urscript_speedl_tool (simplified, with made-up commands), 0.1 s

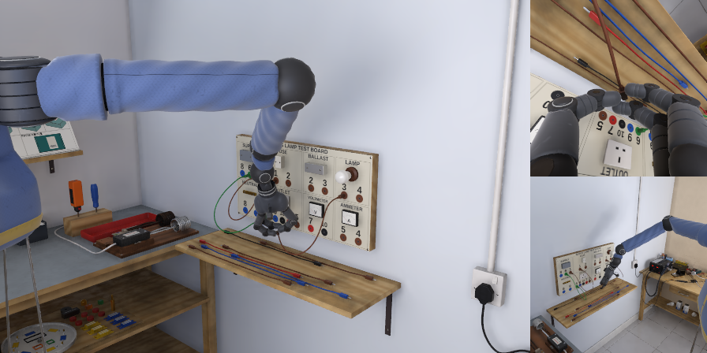R 40 625 1772, 21 89 41, -97 14 19, 0, tips 0 -8 159, 15 18 160, -15 1 158. Base. Camera 1577, 0 24 97, 100 1 0

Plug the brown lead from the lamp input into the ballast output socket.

speedl(in_tool([0.007, -0.124, -0.060, 0.58, 0.02, 0.39]), a=5)
rq_move(255)
set_thumb([0.000, 0.000, 0.000])
set_index([0.000, 0.000, 0.000])
set_middle([0.000, 0.000, 0.000])
set_base([0.000, 0.000, 0.00])
